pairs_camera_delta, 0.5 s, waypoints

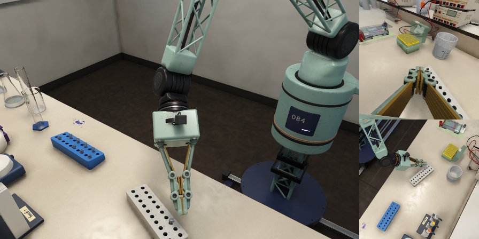R 6 214 658, 9 94 -33, -99 6 -9, 0. Camera 1537, 0 -82 -58

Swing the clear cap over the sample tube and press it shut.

position x=+3 y=+3 z=+2 rotation rx=+0.0 ry=-0.1 rz=-0.2
